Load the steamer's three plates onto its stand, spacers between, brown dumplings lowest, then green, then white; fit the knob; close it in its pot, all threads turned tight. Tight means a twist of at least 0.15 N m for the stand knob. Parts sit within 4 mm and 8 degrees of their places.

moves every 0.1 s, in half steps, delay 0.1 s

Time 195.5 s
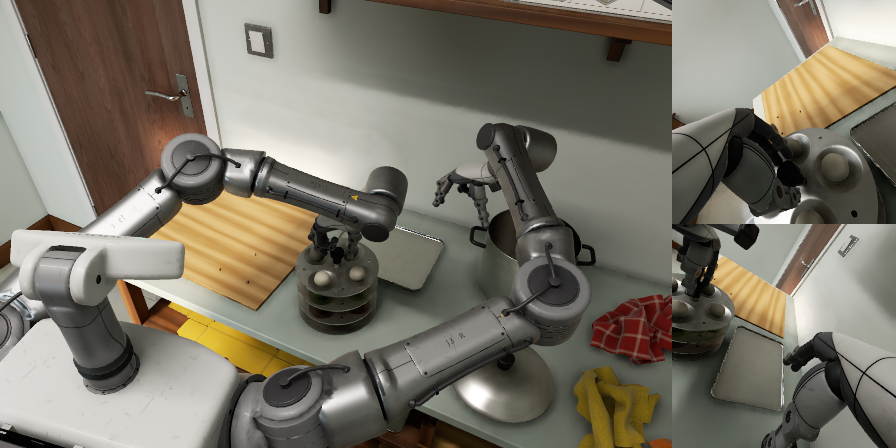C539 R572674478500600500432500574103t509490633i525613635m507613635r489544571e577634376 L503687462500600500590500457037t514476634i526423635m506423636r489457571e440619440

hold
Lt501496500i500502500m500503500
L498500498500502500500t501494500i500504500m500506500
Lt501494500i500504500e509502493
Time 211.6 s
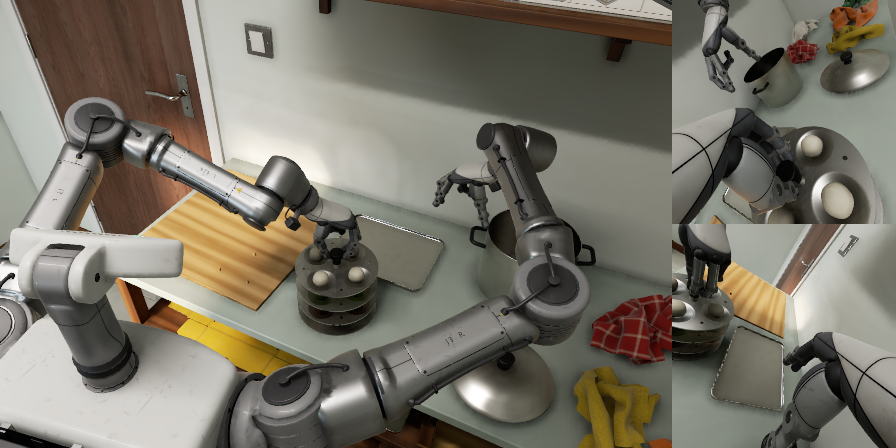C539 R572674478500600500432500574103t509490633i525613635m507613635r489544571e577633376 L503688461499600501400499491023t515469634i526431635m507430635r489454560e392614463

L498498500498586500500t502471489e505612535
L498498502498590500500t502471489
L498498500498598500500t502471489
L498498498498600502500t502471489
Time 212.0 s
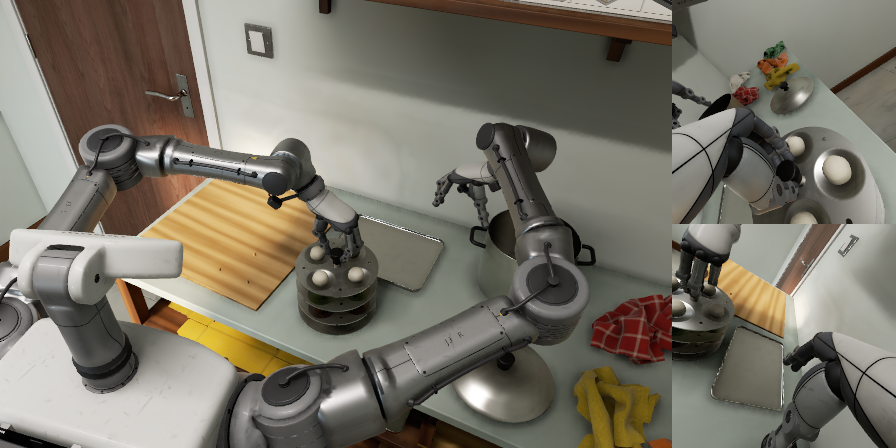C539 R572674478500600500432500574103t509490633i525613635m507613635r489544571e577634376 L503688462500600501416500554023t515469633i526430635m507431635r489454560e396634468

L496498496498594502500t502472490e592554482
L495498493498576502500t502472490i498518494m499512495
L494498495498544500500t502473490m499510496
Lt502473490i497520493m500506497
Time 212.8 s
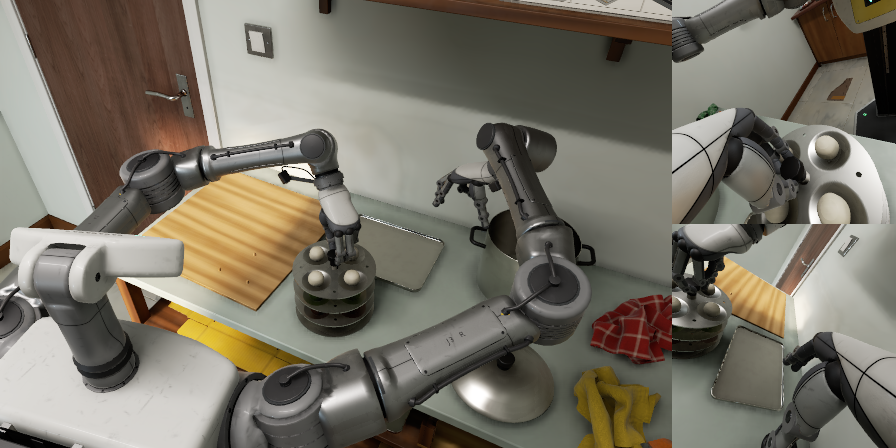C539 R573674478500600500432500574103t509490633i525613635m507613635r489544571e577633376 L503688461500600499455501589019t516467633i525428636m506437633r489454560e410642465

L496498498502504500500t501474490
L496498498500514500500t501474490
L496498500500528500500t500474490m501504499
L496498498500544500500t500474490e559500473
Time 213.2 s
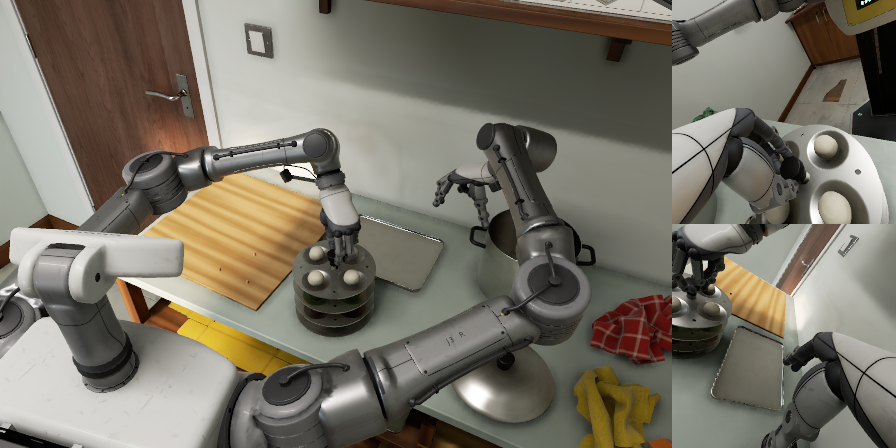C539 R572674478500600500432500574103t509490633i525613635m507613635r489544571e577633376 L503688462500600499464500593018t516466633i525427636m506438633r489454560e414642464

L496500498500554500500t500476491i498522493m500503499
L496500498502556500500t500474490i498525492m500504499
L496498498502550500500t499477491i498524492m499508496
L494498499502534502500t499478492i497525492
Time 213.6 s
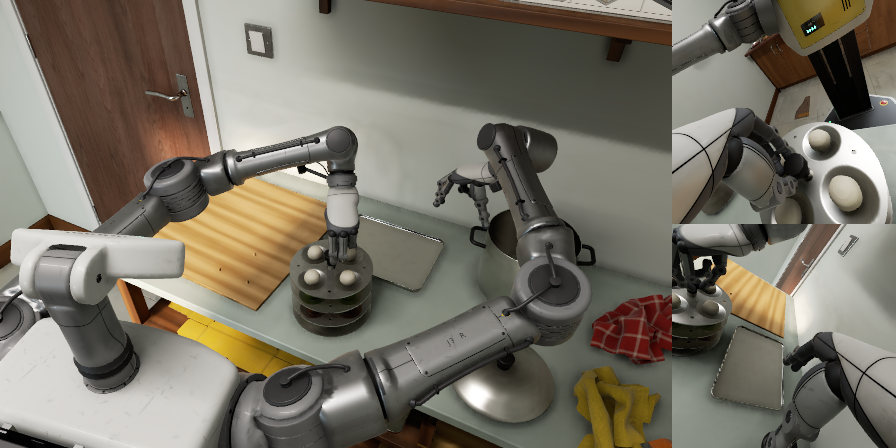C539 R573674478500600500432500574103t509490633i525613635m507613635r489544571e577633376 L503688461500600499498501600010t517462632i526429636m506442632r489454560e424642459

Lt501480492i497517494m500506497
L494500497500504500500t500487495i499508498m500504499
L496498498t497515506i502492503m501491506r500501503
Lt497512506i501496502m501494505r500503511
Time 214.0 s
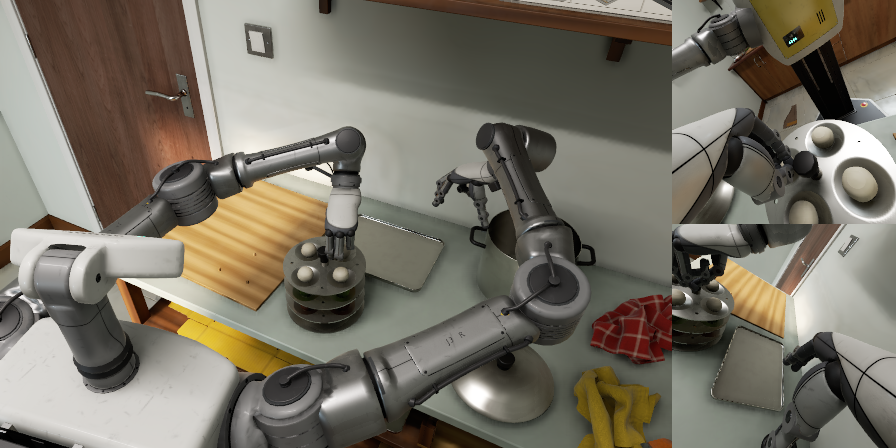C539 R572674478500600500432500574103t509490633i525613635m507613635r489544571e577633376 L503688462500600499509501600000t519451629i525440634m506445632r489454561e429642456

Lt498507505i501495502m501498504
Lt500498502m500503501
Lt501495500m500505500
Lt499504500m500493500r500500501
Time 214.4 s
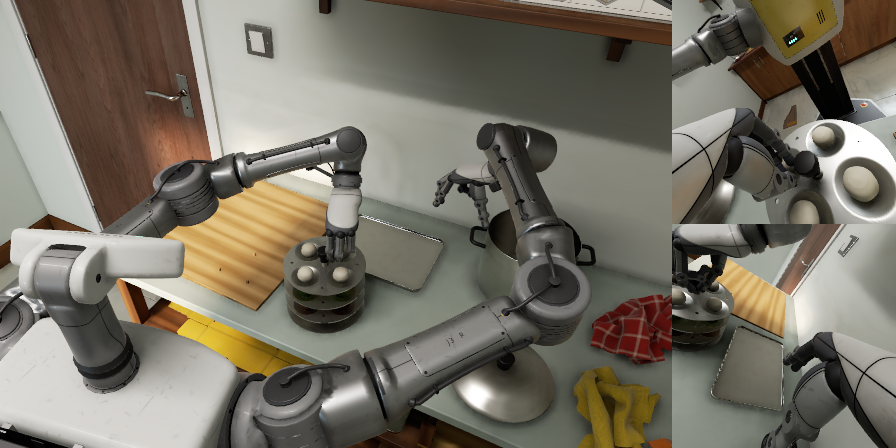C539 R573674478500600500432500574103t509490633i525613635m507613635r489544571e577633376 L503688462499600499509501600002t517458635i526435636m507443636r489457571e429642456

Lt498509500i500497500m500489500
Lt498513500i500493500m500486500e509492493
Lt498512500i500490500m500488500
Lt498512500i500489500m500488500
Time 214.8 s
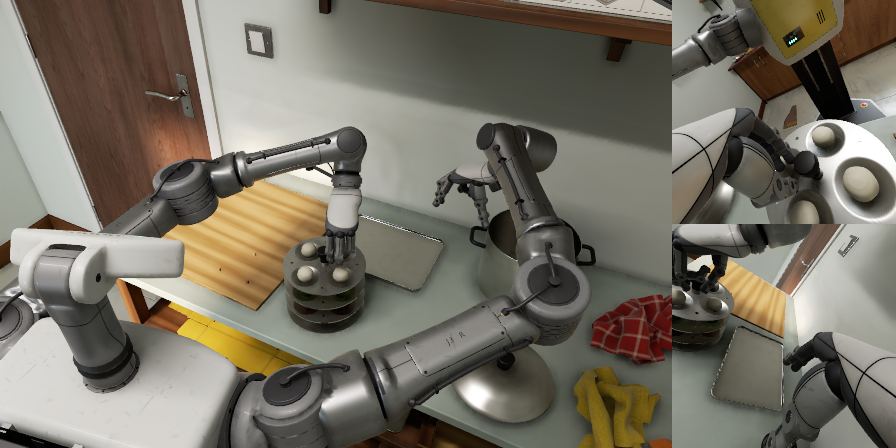C539 R573674478500600500432500574103t509490633i525613635m507613635r489544571e577633376 L503688462499600499509501600024t515469635i526429636m507429635r489457571e429641456

Lt498511500i500490500m500489500
hold
hold
hold
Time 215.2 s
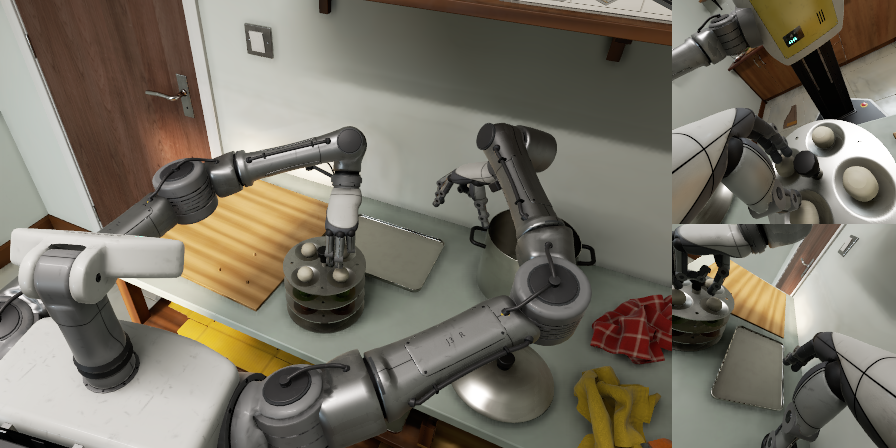C539 R573674478500600500432500574103t509490633i525613635m507613635r489544571e577633376 L503688462500600499509501600045t514480635i526419636m507419635r489457571e429641456

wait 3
L496492498
L496480498e511482489
L496470498
L496462498
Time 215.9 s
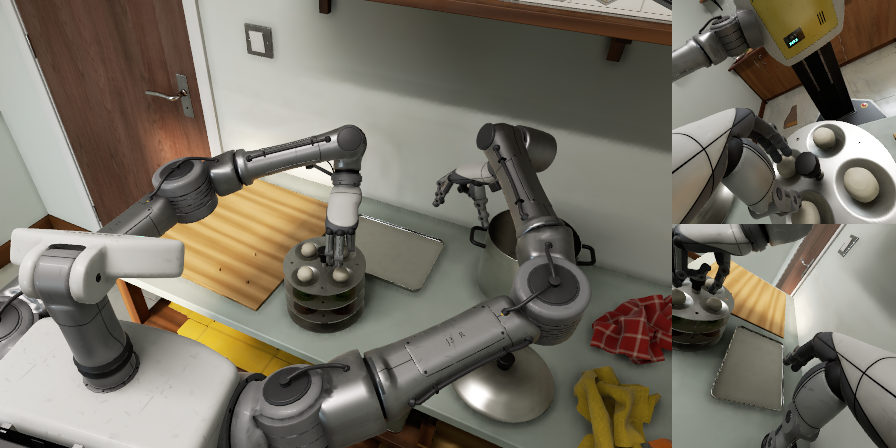C539 R573674478500600500432500574103t509490633i525613635m507613635r489544571e577634376 L503685462500600499509501600046t513480635i526419636m507418635r489457571e429638455

L496466498
hold
hold
hold
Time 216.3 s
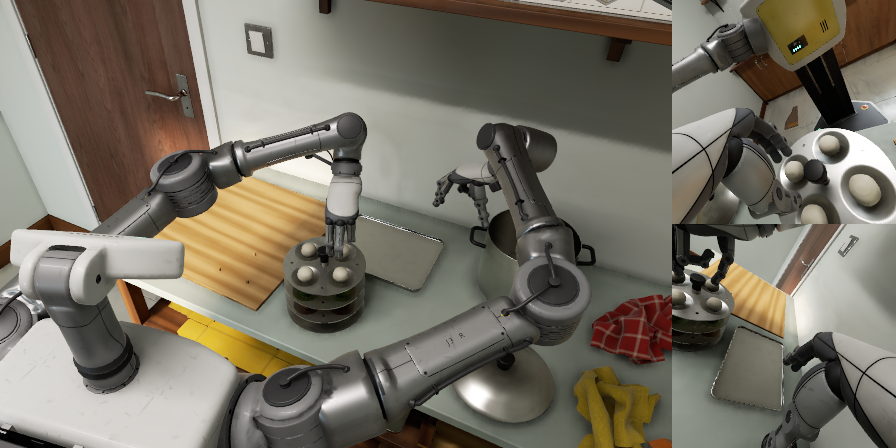C539 R572674478500600500432500574103t509490633i525613635m507613635r489544571e577634376 L503680462500600499509501600046t513480635i526419636m507418635r489457571e430636454

hold
hold
L494498495
hold
L494498497
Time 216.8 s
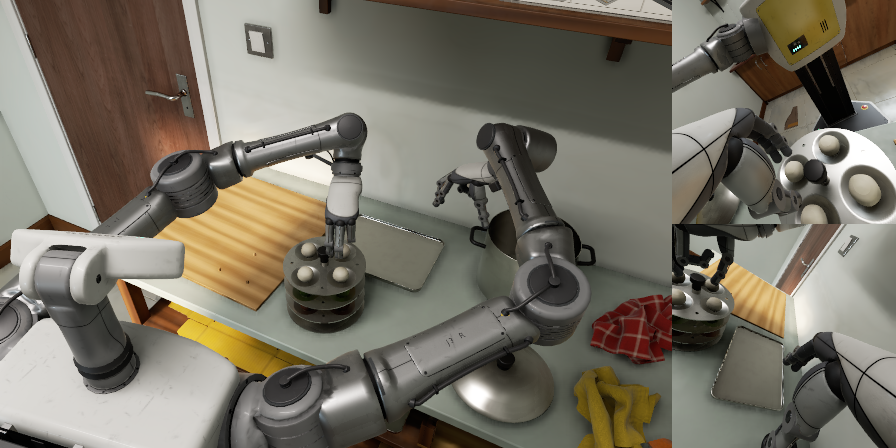C539 R573674478500600500432500574103t509490633i525613635m507613635r489544571e577634376 L503681462499600499509501600046t513480635i526419636m507418635r489457571e430636454

hold
hold
L480498500
L466498503
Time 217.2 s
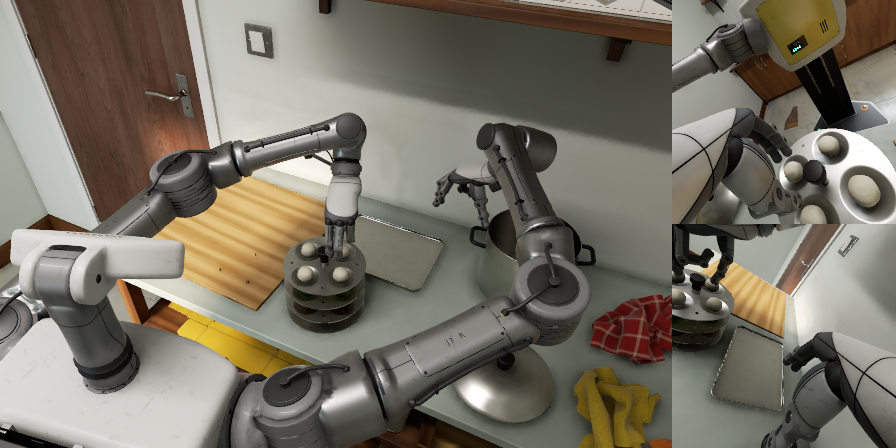C539 R573674478500600500432500574103t509490633i525613635m507613635r489544571e577634376 L503681462499600499509501600046t513480635i526419636m507418635r489457571e429636455

L463502507
L472508504
L484518501
L492524497
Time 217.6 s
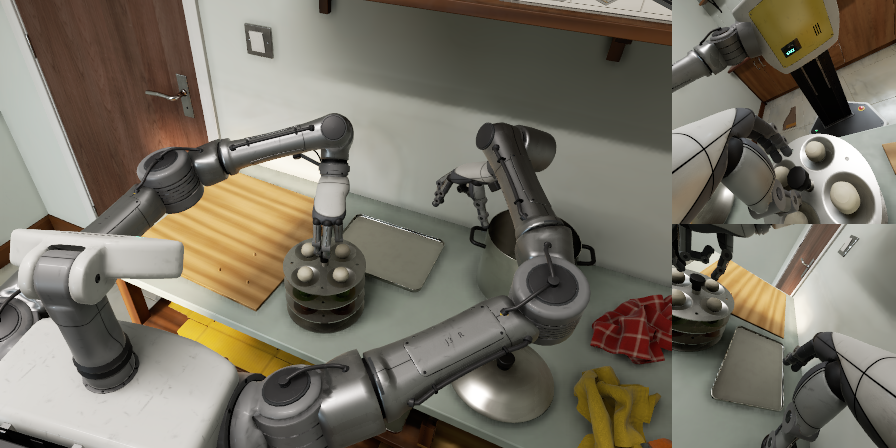C539 R572674478500600500432500574103t509490633i525613635m507613635r489544571e577634376 L496683463500600500509501600046t513480635i526419636m507418635r489457571e421638460

L496526498e500512498
L496522498502500498500
L496514498
hold
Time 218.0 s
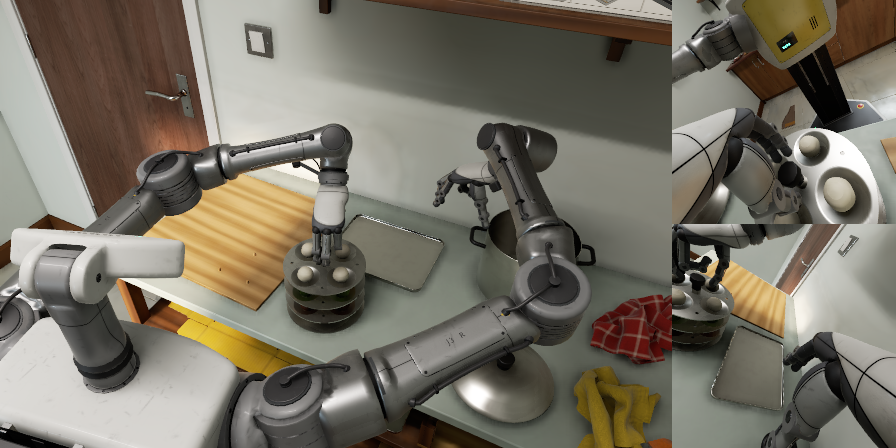C539 R573674478500600500432500574103t509490633i525613635m507613635r489544571e577633376 L496687463500600500509500600046t513480635i526419636m507418635r489457571e421639460

hold
hold
L498498500500498500500t501496500i500504500m500504500
L498496500498496500500t501494499i500503499m500502499
L498496500498484500500t501490498i499504499m500504499r500500498
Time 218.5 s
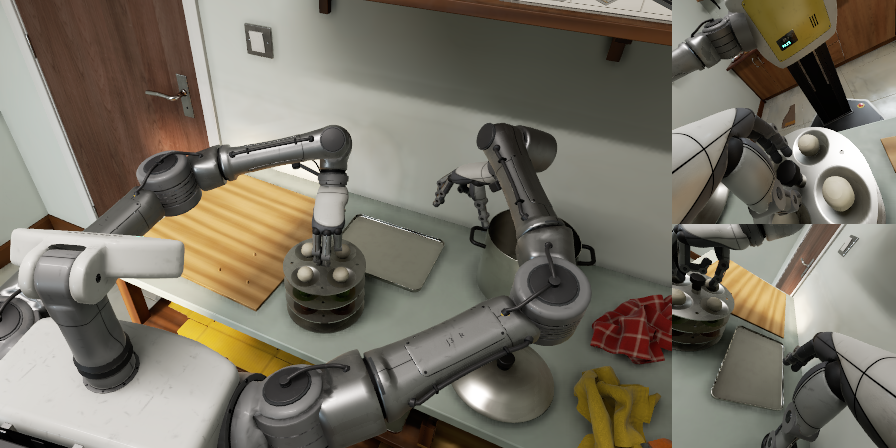C539 R573674478500600500432500574103t509490633i525613635m507613635r489544571e577633376 L496688463500600500507500600040t514477634i526422635m507421635r489457571e420640461

L496498498500464500500t500499500i500501500m500502500r500499500
L496498500502434500500t500499500i500501500r500499500e433494528
L496498500500408500500t500495500i500503500m500502500r500500498
L494498499500396500500t500502500i500500501m499500500r500501500e395476531
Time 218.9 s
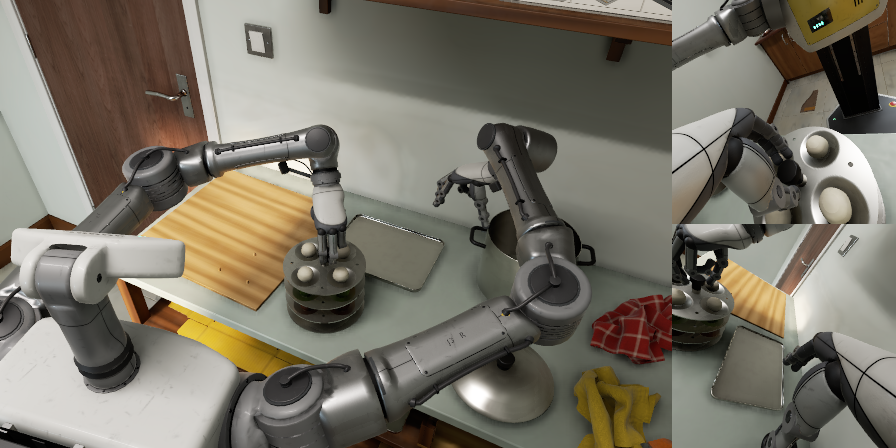C539 R572674478500600500432500574103t509490633i525613635m507613635r489544571e577633376 L497688463499600500464499593034t515473634i526424635m507423635r489456570e407638466

L494498497500392498500i500499500
L496496498500392498500m500499500r500500502e409440508
L498496498500394496500
L498496498500406496500e462400477
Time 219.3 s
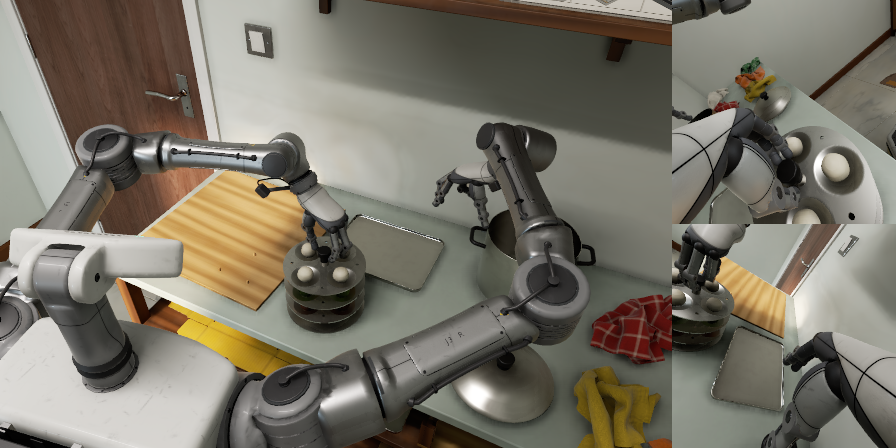C539 R572674478500600500432500574103t509490633i525613635m507613635r489544571e577633376 L496688464498600500408498540037t514476634i526423635m507423635r489457571e388625468

L498496496500418496500e494384459
L498496498500426498500
L494498495500428498500e511442471
L494500495500424498500
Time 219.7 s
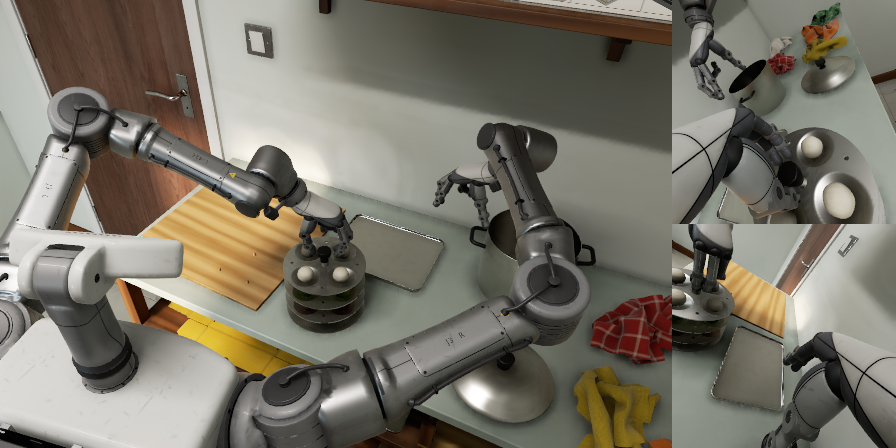C539 R573674478500600500432500574103t509490633i525613635m507613635r489544571e577634376 L496688463499600500401499484038t514476634i526423635m507422635r489456572e388605460

L496498500500412498500
L498498500500398498500
L500498496502392500500e572488478
L500498496502394500500e592476464
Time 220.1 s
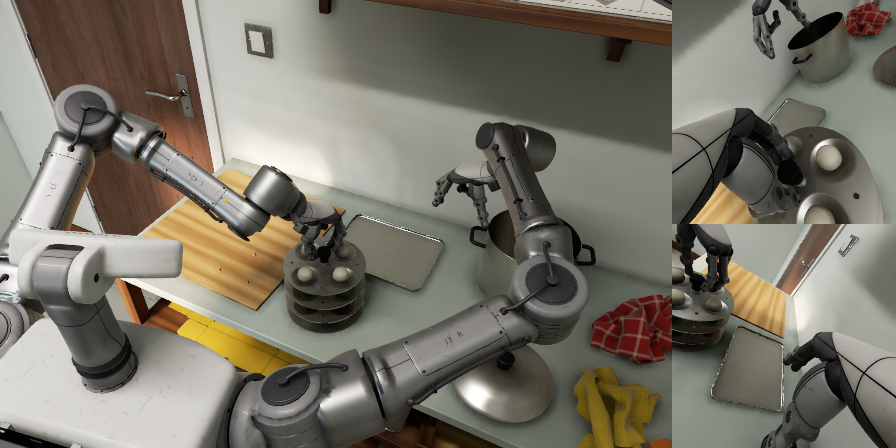C539 R572674478500600500432500574103t509490633i525613635m507613635r489544571e577634376 L496688463500600499436499423038t514476634i526423635m507422635r489456572e396604458

L500496496502394502500
L498496498500392502500e605486449
L496498498500392502500
L496500498500392502500
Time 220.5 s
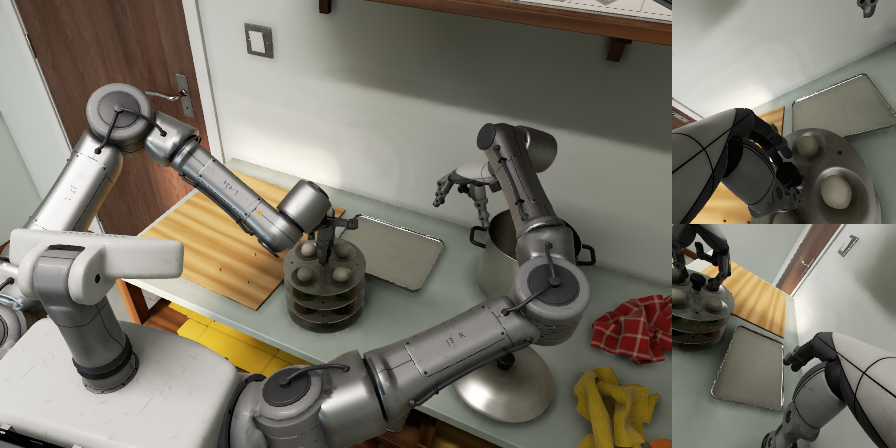C539 R573674478500600500432500574103t509490633i525613635m507613635r489544571e577633376 L496688463501600499499499400038t514476634i526423635m507422635r489456572e411600451

L498500496500392504500e597520452
L499498494500394504500
L499498494500406504500
L497500494500426502500
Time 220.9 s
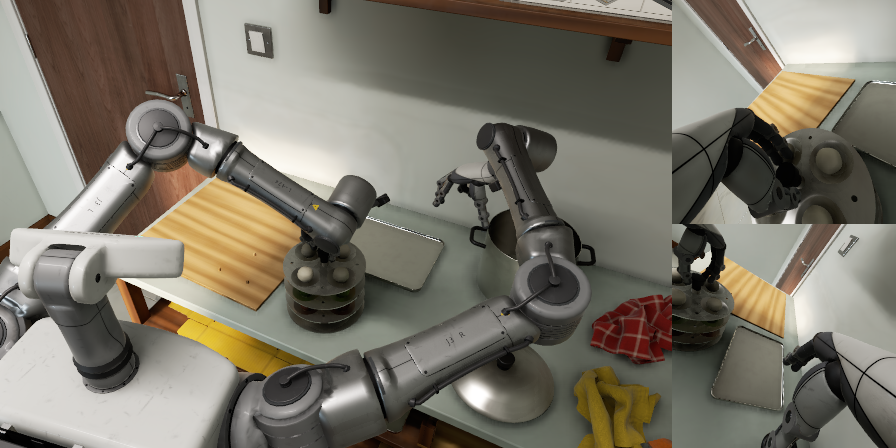C539 R573674478500600500432500574103t509490633i525613635m507613635r489544571e577633376 L496687463501600500575500434038t514476634i526423635m507422635r489456572e432605440

L496500496500458502500
hold
hold
hold
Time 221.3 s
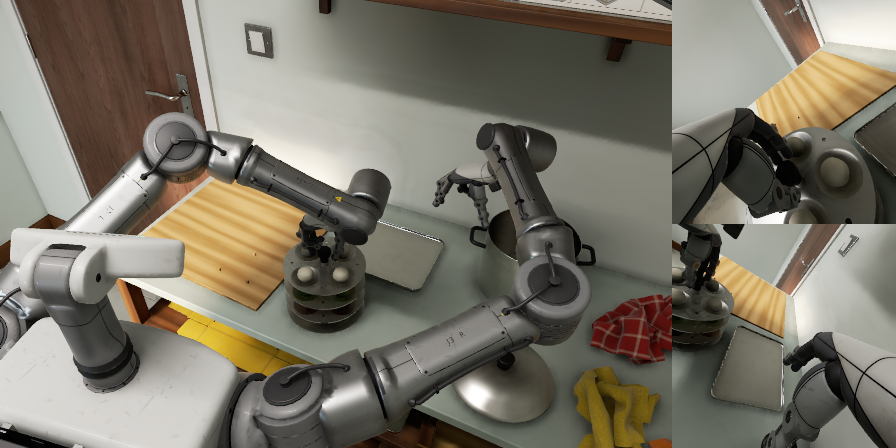C539 R572674478500600500432500574103t509490633i525613635m507613635r489544571e577633376 L496688463500600500586500449038t514476634i526423635m507422635r489456572e436607439

L494498497t500498500i500501500m500502500
L494498497498502500500t501495500i500504500m500504500
Lm500504500
Lt501496500i500504500m500504500
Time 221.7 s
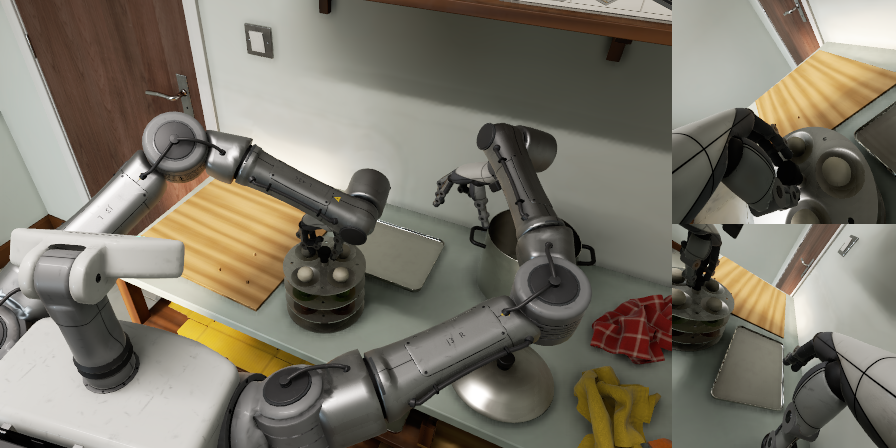C539 R573674478500600500432500574103t509490633i525613635m507613635r489544571e577633376 L496688463500600499585500448031t515473634i526426635m507426635r489456572e435607439

Lt500501500i500504500m500504500
L496498498i500504500m500504500
Li500504500m500504500
L496498498500504498500i500499500m500505500
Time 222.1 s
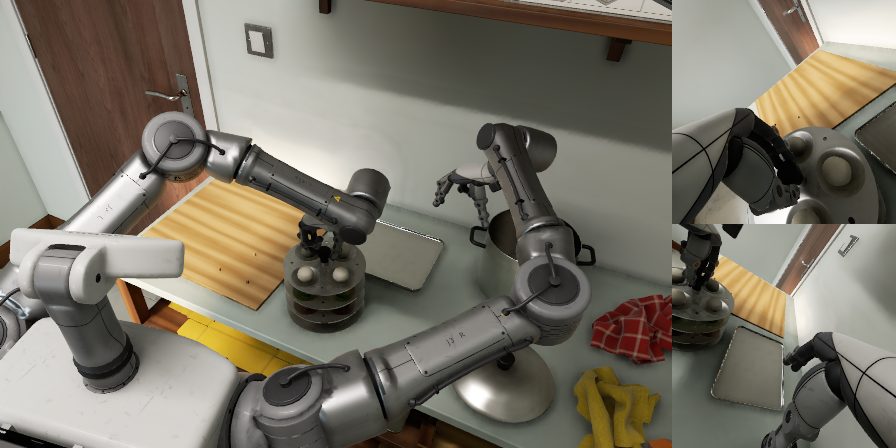C539 R572674478500600500432500574103t509490633i525613635m507613635r489544571e577633376 L496688463500600499585500448028t515473634i526429635m507430635r489456572e435607439

L498500496500516498500t500494499i499502499m500502499
L498500496500532500500t501482496i499508498m499507497r500500497
L498500498500550500500t503472491i498514496m499512494e477484508
L498498500500566498500t503472490i498516495m499513494r500500497
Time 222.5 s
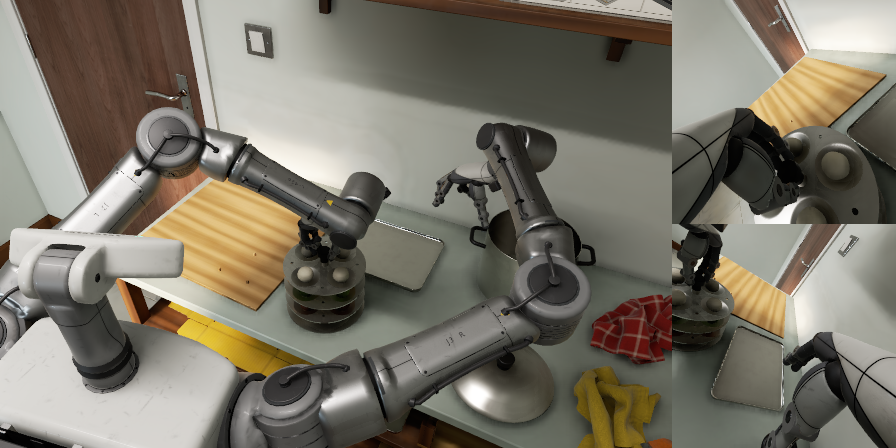C539 R573674478500600500432500574103t509490633i525613635m507613635r489544571e577633376 L496688463500600499571500430023t515469633i526429635m506432635r489456569e431604440

L496498500500572498500t502472490i498517495m500514494r500500497
L496498500500572498500t502473491r500500497
L496498498500566498500t502473491i498519494m500511496r500500497
L498500498500556498500t501477492i497518494m500505498r500500497
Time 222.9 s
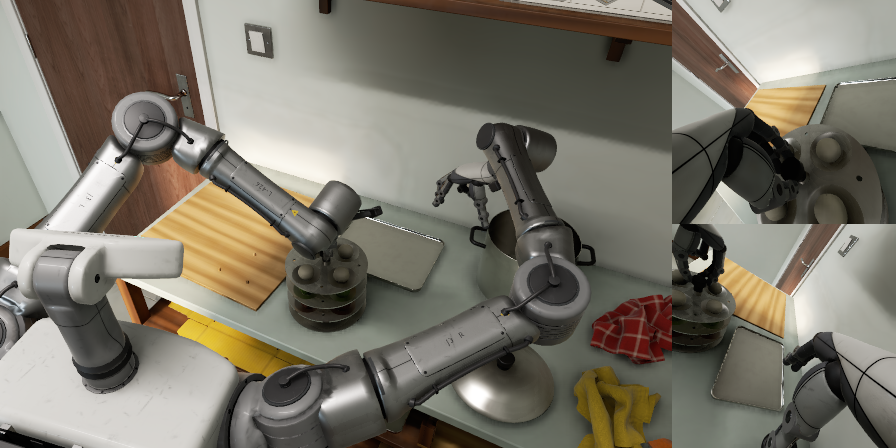C539 R572674478500600500432500574103t509490633i525613635m507613635r489544571e577633376 L495688463500600500527500404018t516467633i526428636m506438633r489456566e421601446

L500498498500534500500t501476491i497520493r500499497
Lt501476491i496522493m501499501r500499497
Lt501474490i497525491m500502500r500499497
Lt501475490r500499498
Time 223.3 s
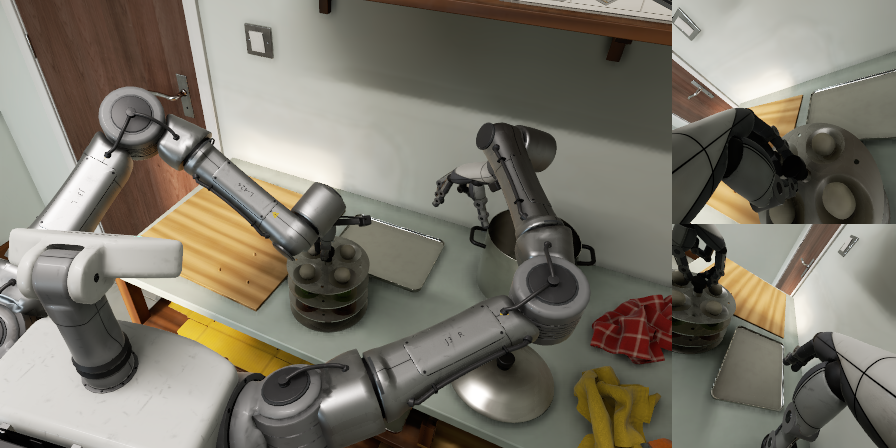C539 R572674478500600500432500574103t509490633i525613635m507613635r489544571e577633376 L496688463499600500513500401015t516465633i525427636m506441632r489455562e417600448

L498500498t501475490i497526491m500502500
Lt501475490m500501500r500498499
L498500498500504498500t500475490
L498500498500518498500t500475490e487500507
L498500498498534500500t500475490m500500501
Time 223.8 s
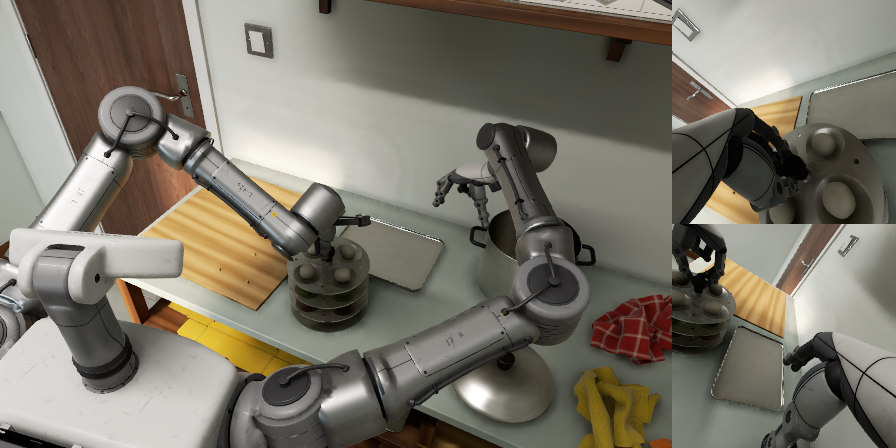C539 R572674478500600500432500574103t509490633i525613635m507613635r489544571e577633376 L496688463500600500510500401015t516465633i525427636m506442632r489453560e417600448

L498500498498556500500t500475490
L498500500500574500500t499480493i497524492m500505497
L496500498500576498500t499479492i497524492m500506496e433516536
L498498496498564498500t501484493i499512496
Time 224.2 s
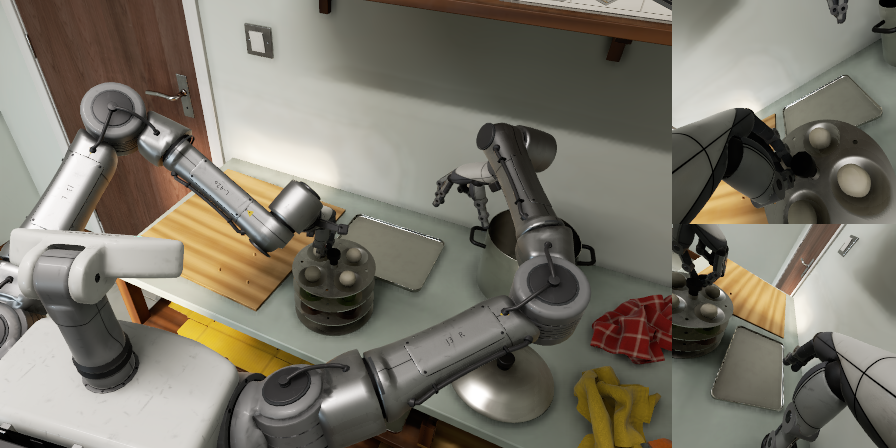C539 R572674478500600500432500574103t509490633i525613635m507613635r489544571e577633376 L496688463499600500461500408000t519452629i524442632m506445631r489453560e404601454

L498496498498538498500t500486494i499508498m500505498
Lt497513506i502493503m501493505r500503511
Lt498511506i501497502m501496505
Lt499506505i501500502m500498504r500502509
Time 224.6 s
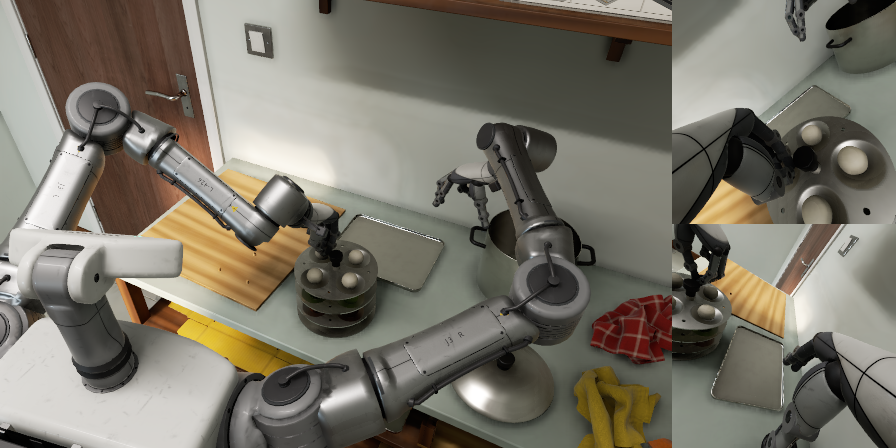C539 R572674478500600500432500574103t509490633i525613635m507613635r489544571e577633376 L496688463500600500446500416000t518455631i525440634m507443633r490456566e399603456

L498498498500500500500t500498501m500503501
Lt500503500i500496501m500494500
Lt499508500i500491500m500489500
Lt498512500i501485500m500486500
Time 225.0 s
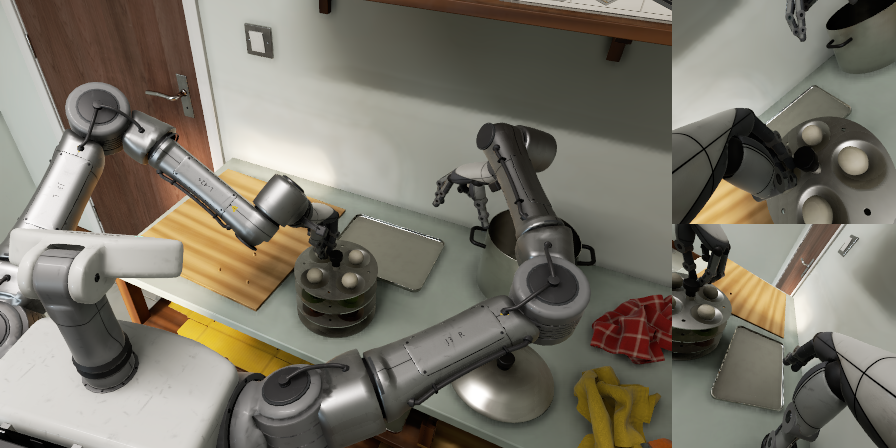C539 R572674478500600500432500574103t509490633i525613635m507613635r489544571e577633376 L496688463500600500446500416009t516462634i525436635m507437635r489456571e399603456

Lt498512500i500483499m500488500
L496498500t498511500m500489500
Lt498511500i500492500m500489500
Lm500493500
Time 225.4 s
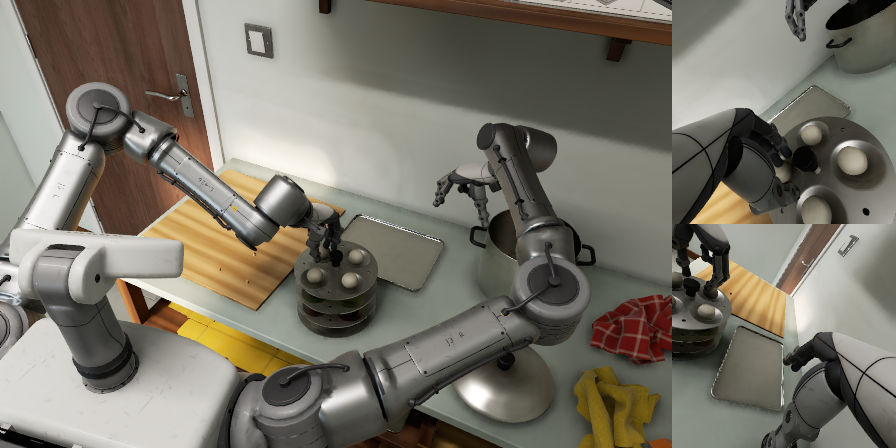C539 R573674478500600500432500574103t509490633i525613635m507613635r489544571e577633376 L496688463500600500446500416039t514476634i525420635m507422635r489456571e399603456

Li500499501
hold
hold
L498494498
L498484498
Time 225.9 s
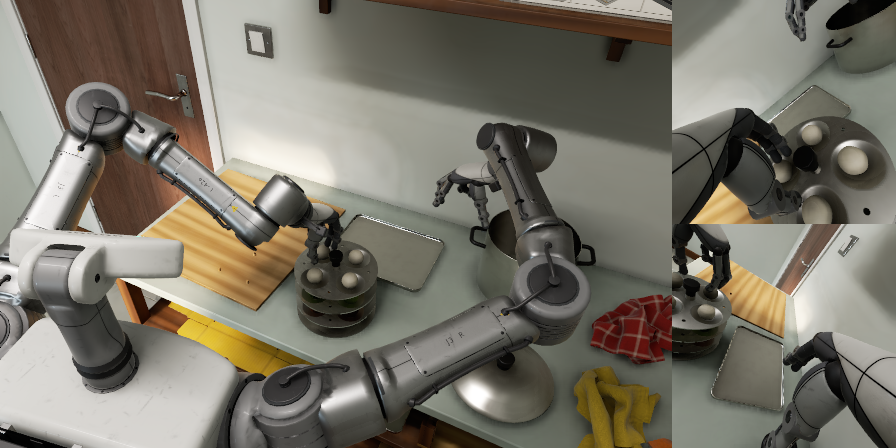C539 R572674478500600500432500574103t509490633i525613635m507613635r489544571e577633376 L496688463500600500446500416046t514480634i525418636m507419635r489456571e399603456

L496472498
L496462500
L496464500
L498478500
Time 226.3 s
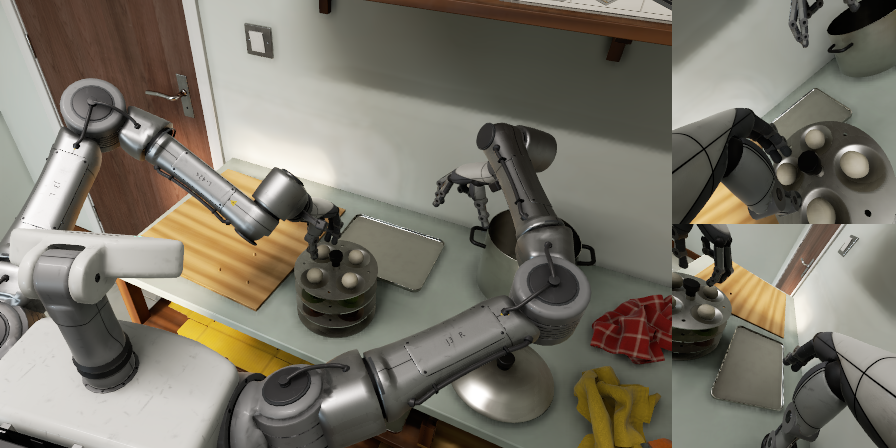C539 R572674478500600500432500574103t509490633i525613635m507613635r489544571e577633376 L496682463500600500446500416046t513480634i525419636m507418635r489456571e397599455

L498492498
hold
hold
hold
hold
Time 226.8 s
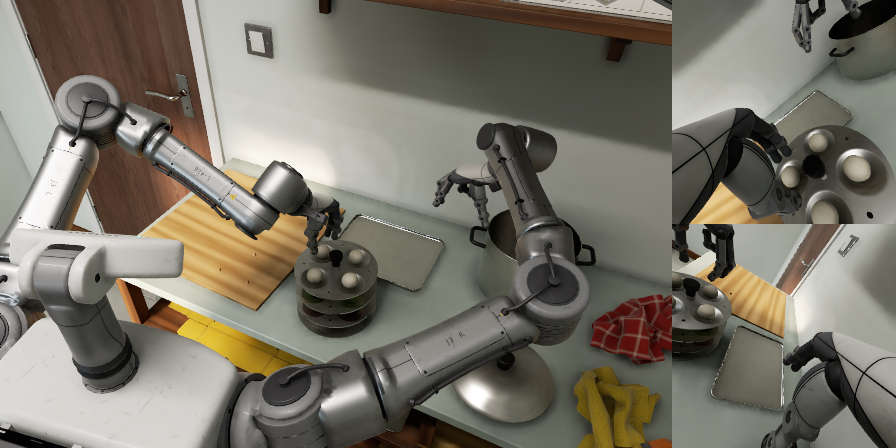C539 R572674478500600500432500574103t509490633i525613635m507613635r489544571e577633376 L496680463500600500446500416046t513480634i525419636m507418635r489456571e397599455

L498498500
hold
hold
L509498493
L521498488
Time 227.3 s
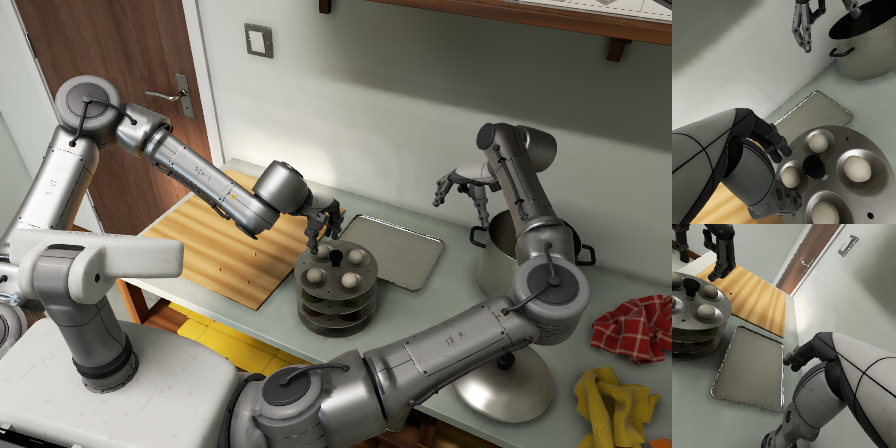C539 R572674478500600500432500574103t509490633i525613635m507613635r489544571e577633376 L496680463500600500446500416046t513480634i525419636m507418635r489456571e397599455

L525498484
L524500484e531502491
L515508491
L505518494
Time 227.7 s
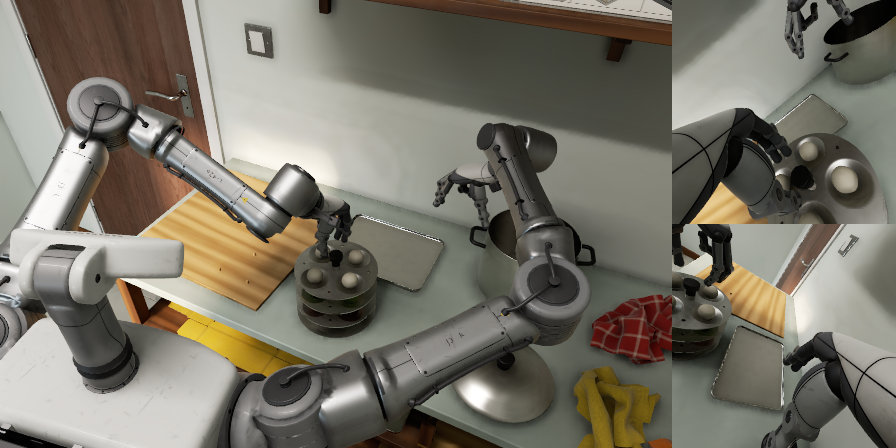C539 R573674478500600500432500574103t509490633i525613635m507613635r489544571e577633376 L502681460500600500446499416046t513480634i525419636m507418635r489456571e404599453

L498522498
L498522500
L498520498
L498518496
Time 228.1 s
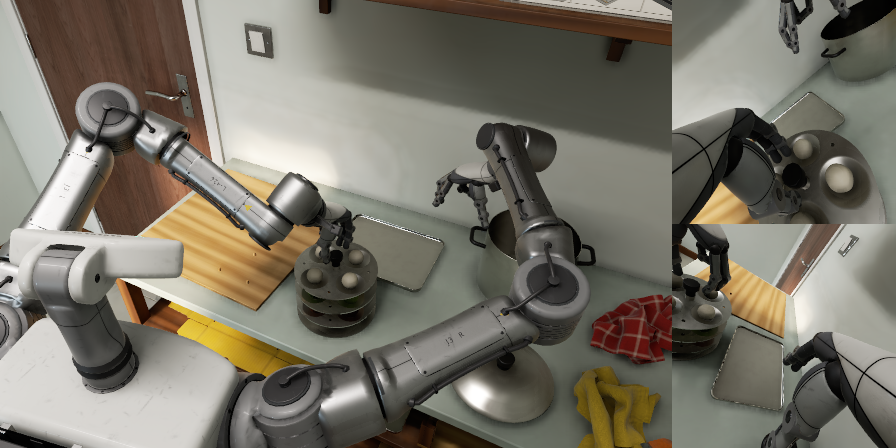C539 R572674478500600500432500574103t509490633i525613635m507613635r489544571e577633376 L502686460500600500446499416046t513480634i525419636m507418635r489456571e405602454

L496512498
hold
hold
hold
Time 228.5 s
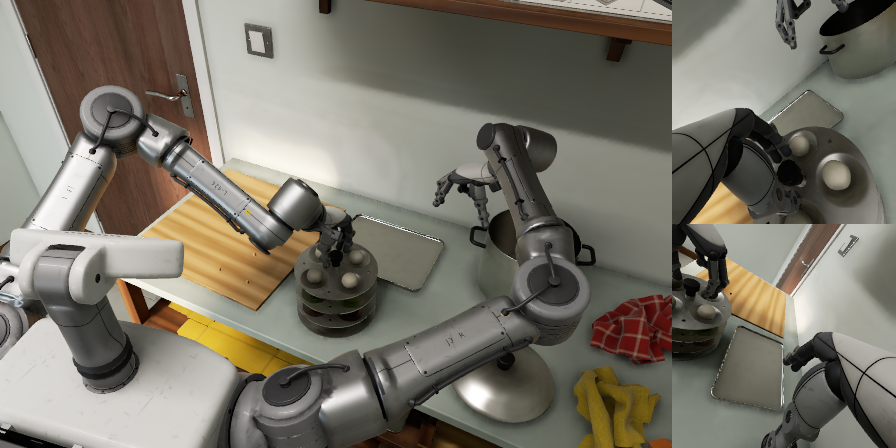C539 R572674478500600500432500574103t509490633i525613635m507613635r489544571e577633376 L502688460500600500446500416046t513480634i525419636m507418635r489456571e405603455

L498498498502502498500t501497500i500503500m500502500
L498496498t501493500i500506500m500505500
Li500506500
L498498498t501495500i500506500m500505500
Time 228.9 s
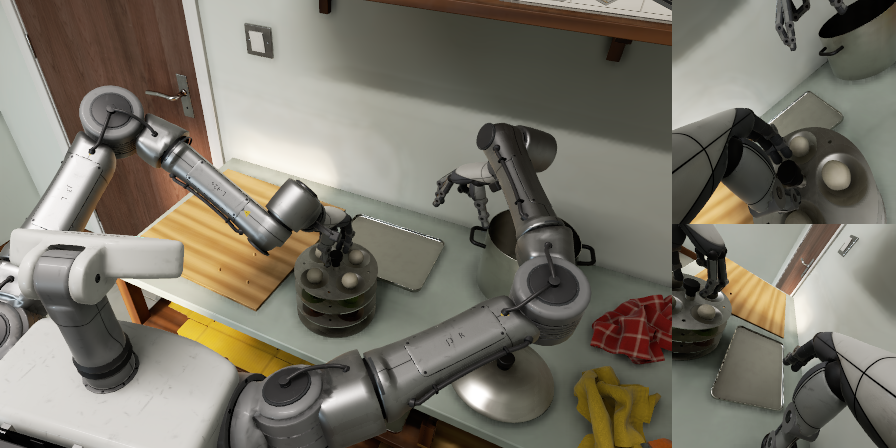C539 R572674478500600500432500574103t509490633i525613635m507613635r489544571e577633376 L502688460501600500445501416036t514475634i525424636m507423635r489456571e405603455

Lt501495500i500506500m500505500
Li500506500m500505500
Lt500499500i500506500m500505500
L496498498500504500500t500501499i500502499m500505500
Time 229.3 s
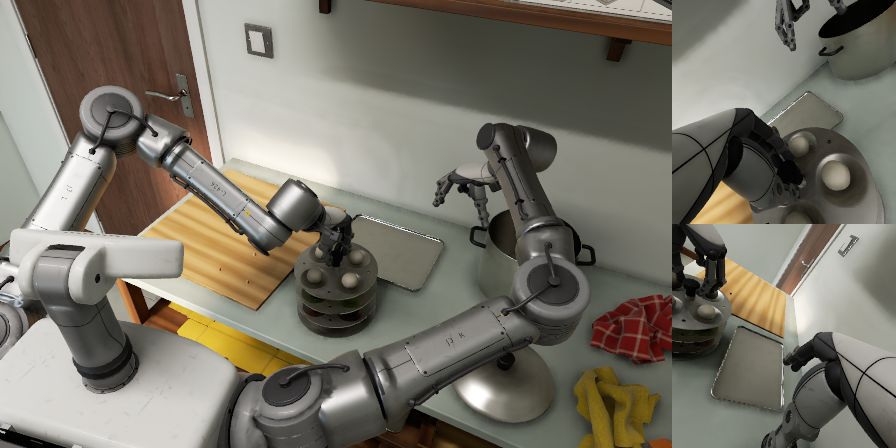C539 R572674478500600500432500574103t509490633i525613635m507613635r489544571e577633376 L502688460501600500445501416028t515472635i526429636m507428635r489456571e405604455

L496498498500516500500i500501499m500505500
L498500498500532500500t500497500i500504499m500500499e479508512
L498500498500552500500t501486497i499509498m500505497r500500499
L496498498500568500500t503474493i498514496m499510495r500500497
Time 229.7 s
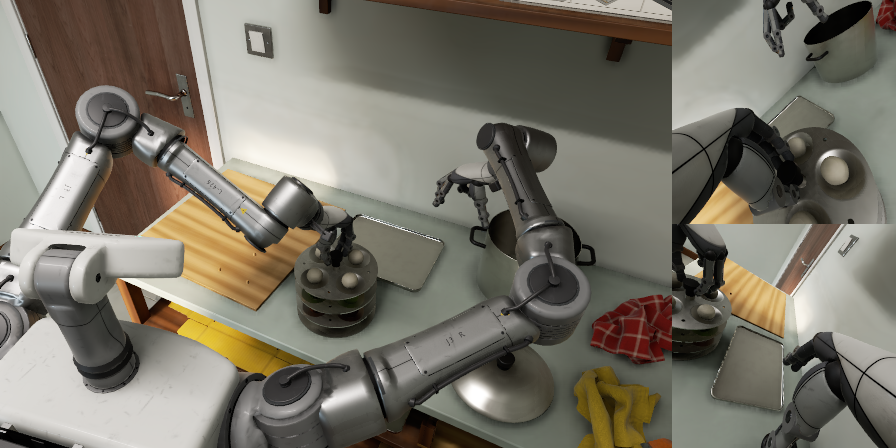C539 R572674478500600500432500574103t509490633i525613635m507613635r489544571e577633376 L503688460500600501428500431025t515472634i526430636m507430635r489456571e401605457

L496498500500576500500t503471490i497516495m499513495e460512517
L496498500500576500500t503470489i497518494m500514495r500500497
L498498498498566498500t503470489i498519493m500512495r500500497
L498498496498552498500t502471490i498521493m500510496r500500497
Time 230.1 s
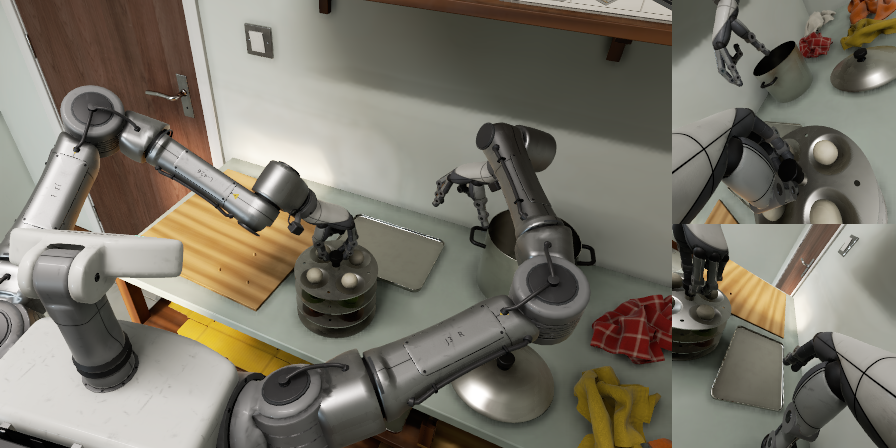C539 R572674478500600500432500574103t509490633i525613635m507613635r489544571e577633376 L502688460500600500403500477021t515469634i526429636m506435634r489456567e394605459

L498498498500530498500t502475491i497520493m500507497r500500497e504498498
Lt502474490i497521493r500499497
L496498496t502472489i497522492r500499497
Lt502472489r500499497
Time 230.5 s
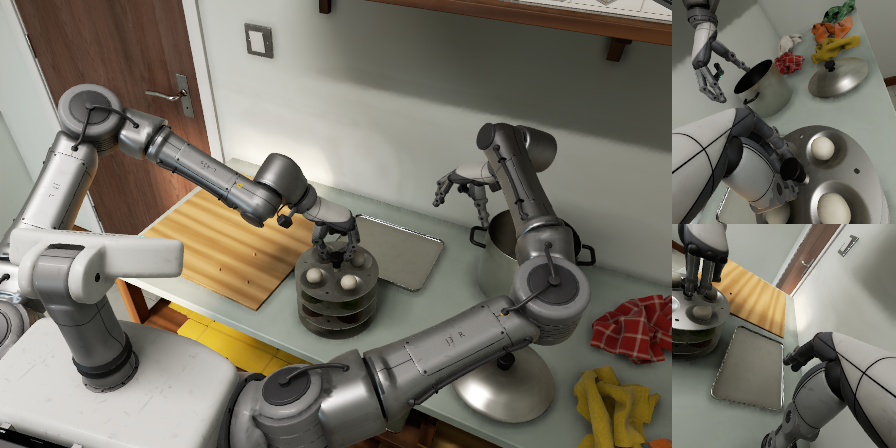C539 R572674478500600500432500574103t509490633i525613635m507613635r489544571e577633376 L503688460501600500401501489020t516468633i526429636m506436633r489455563e394605459

Lt502472489
Lt502472490r500499498
L496498498500502500500t502472490
L496498498500504500500t501472490r499499499
